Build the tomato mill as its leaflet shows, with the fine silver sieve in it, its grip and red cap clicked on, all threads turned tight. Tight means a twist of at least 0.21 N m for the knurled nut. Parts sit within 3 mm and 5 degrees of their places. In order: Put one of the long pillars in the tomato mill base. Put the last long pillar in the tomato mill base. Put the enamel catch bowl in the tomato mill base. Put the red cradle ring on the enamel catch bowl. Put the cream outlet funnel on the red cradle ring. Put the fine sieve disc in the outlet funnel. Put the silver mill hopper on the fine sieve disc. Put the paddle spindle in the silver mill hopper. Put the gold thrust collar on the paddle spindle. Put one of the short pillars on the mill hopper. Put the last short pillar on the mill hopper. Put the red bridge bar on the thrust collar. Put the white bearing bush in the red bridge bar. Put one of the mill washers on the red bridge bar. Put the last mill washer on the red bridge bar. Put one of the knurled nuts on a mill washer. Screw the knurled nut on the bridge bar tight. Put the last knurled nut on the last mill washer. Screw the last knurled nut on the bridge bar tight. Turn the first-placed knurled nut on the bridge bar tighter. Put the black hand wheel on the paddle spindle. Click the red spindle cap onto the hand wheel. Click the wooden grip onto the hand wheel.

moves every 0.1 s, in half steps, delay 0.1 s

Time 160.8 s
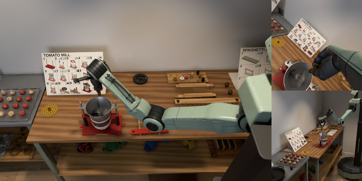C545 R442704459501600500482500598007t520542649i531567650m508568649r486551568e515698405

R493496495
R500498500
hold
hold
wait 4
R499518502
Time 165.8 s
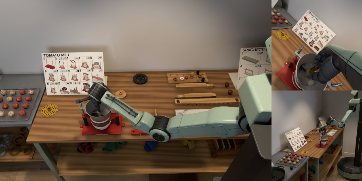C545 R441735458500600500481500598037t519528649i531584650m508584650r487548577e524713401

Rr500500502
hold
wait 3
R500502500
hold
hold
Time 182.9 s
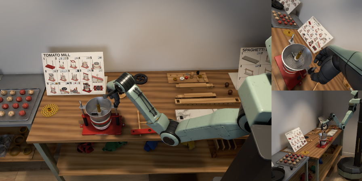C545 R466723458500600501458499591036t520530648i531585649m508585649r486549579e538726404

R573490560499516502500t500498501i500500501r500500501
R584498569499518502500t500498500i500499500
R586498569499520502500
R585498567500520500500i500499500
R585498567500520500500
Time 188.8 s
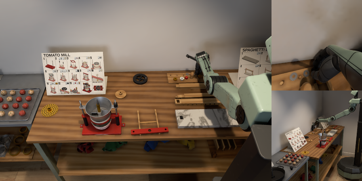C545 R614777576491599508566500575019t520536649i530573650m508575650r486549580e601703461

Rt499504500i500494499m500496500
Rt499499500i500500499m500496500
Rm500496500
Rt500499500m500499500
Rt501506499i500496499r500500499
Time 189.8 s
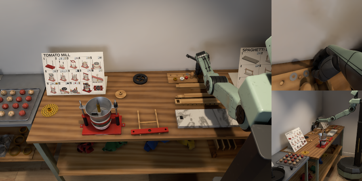C545 R614776575491599508566500575014t519538649i531571650m508571649r486549575e601703461

R482444491500498500500r500500497
R467448480500496500500t501509498i499494499r500501497
R456452471498494499500t501510497i499493498m499496498r500501497
R440456463498492499500r500501497
R427458457498490499500r500501497
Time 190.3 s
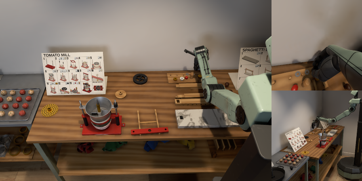C545 R604760569491599508563500578012t520539648i531570650m508570649r486550570e597714453

R420456453498488499500t501509498
R417454449498488499500
R415454448498488499500r500501499
R414454450498488499500
R414454450498488499500
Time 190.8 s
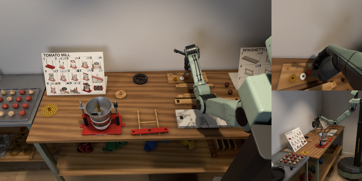C545 R581747556491599507554499584012t520539648i531570650m507570649r486551568e588723445

R417454449498488499500
R417454449498490499500
R415456448496490500500
R414454450496488500500
R416452451498488499500t500509498m500498500
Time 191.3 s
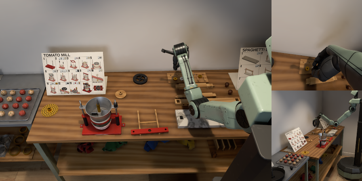C545 R560736543491599506546499589012t520539648i531570650m507570649r486552568e579724441

R416454451498488499500
R415454448498488499500
R415452448498488499500
R414452450498488499500
R416454451498490499500
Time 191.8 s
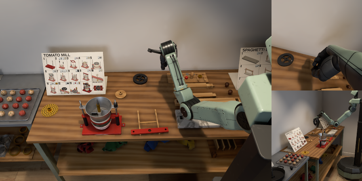C545 R534722528492600505534499594012t519539649i531570650m507571650r486552568e564721438

R417458449498490499500
R415462448498488499500
R413470448498488499500
R413478448498488499500
R411486447500488500500
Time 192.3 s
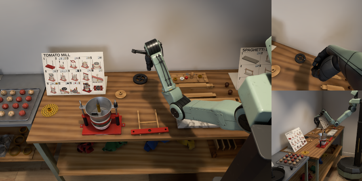C545 R510712513492600503524499597012t519539649i531570650m507571650r486552568e550716434

R410494444500488500500
R410498444498488499500
R410500444498488499500
R408502444500486500500
R408502444500486500500
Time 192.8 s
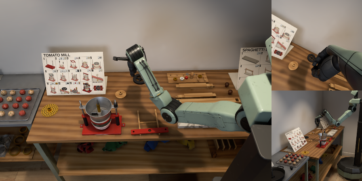C545 R487712499493600502514499599012t519539649i531570650m507571650r486552568e540714427

R410502444500488500500
R410502444499488502500
R409502442499488502500
R408500444500488500500
R410500444500488500500
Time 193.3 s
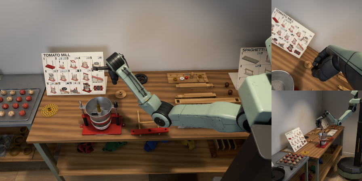C545 R459713482494600501501499600012t519539649i531570650m507571650r486552568e526707416

R410500444500488500500
R410502444500488500500
R410500444499488502500
R410500444499488502500
R410500444500486500500
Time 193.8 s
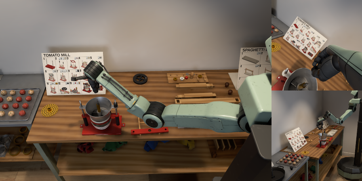C545 R433713466495600499489500599012t519539649i531570650m507571650r486552568e515695408

R416500447500488500500
R435500459499492502500
R457500474501494503500
R479500489501496503500t499508497i499493497m501497498
R494498500
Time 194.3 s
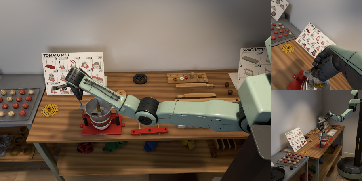C545 R418713457496600499482500598012t519539649i531570650m508571650r486552568e508682402

R499500502
R500500500499500502500t500506499i499496499m500499500
Rt501506499
hold
hold
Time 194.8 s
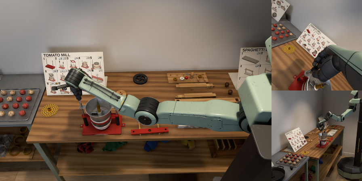C545 R417713457495600499482500598013t518538648i531569650m508571650r486552568e508683403

hold
hold
R497512503
R491524505
R494524504
R497518501
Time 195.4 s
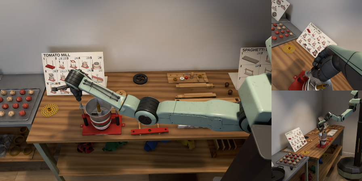C545 R416717457495600499482500598013t518538648i531570650m508571650r486552568e508682403

R500514500
R502512501
hold
R500502500t502506499
hold
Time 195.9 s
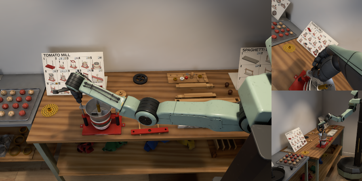C545 R416720458495600499482500598013t518538648i531570650m508571650r486552568e508683403

hold
R500510500
R502524501
R503528499
R500524500t501507498i499494498m500498499
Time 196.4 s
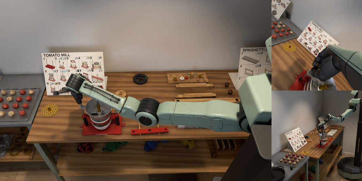C545 R416724457495600499482500598013t519538649i531570650m508571650r486552568e509685403

R500528500
R501534498
R501530498i498494498
R500522500
hold
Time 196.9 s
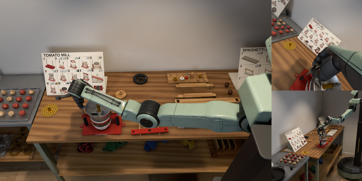C545 R416731458495600499482500598012t519539648i531570650m508571650r486552568e510688402

R501502498
Rt501508498m500497499
Ri499493498
Rt501506498i499495498m500498499
Rt500502500i500498500m500499500
Rt500499500i500501500m500501500
hold
Rt500499500i499501500m500501500
Rt500499500i499501500m500501500
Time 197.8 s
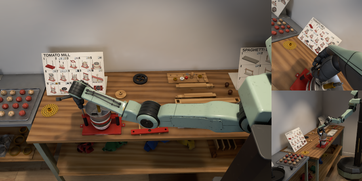C545 R416732457495600499482500598016t519537649i531571650m508573650r486552568e510688402

Rt500497500i500503500m500503500
Rt500493500i500509499m500508500r500499503
Rt500490500i500515499m500513500r500499506
Rt500491500r500499506
Rt500495500i500506500m500506500r500499507
Rr500499506
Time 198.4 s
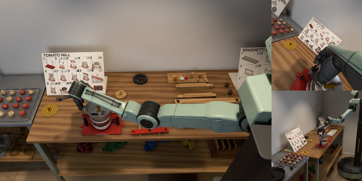C545 R416732457495600499482500598037t519528649i530585649m508584650r486550573e510688402

Rr500498505
Rr500499503
hold
hold
R500476500t501496500i500504500m500504500
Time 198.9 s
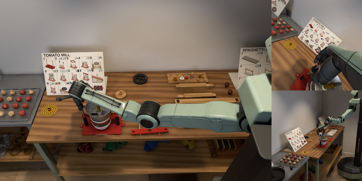C545 R416732457495600499482500598040t519526649i531586650m508586650r486549579e510688402

R502452501t501495500i500505500m500505500
R506444500
R516452502t500498500
R537466509
R557482514501502498500
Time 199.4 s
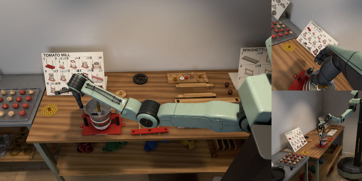C545 R420720458495600499482500598050t520522649i531591650m508591650r486549579e511690403

R569490517
R578488516499502497500
R588486518499504497500
R593486520500504496500
R597486522500504496500
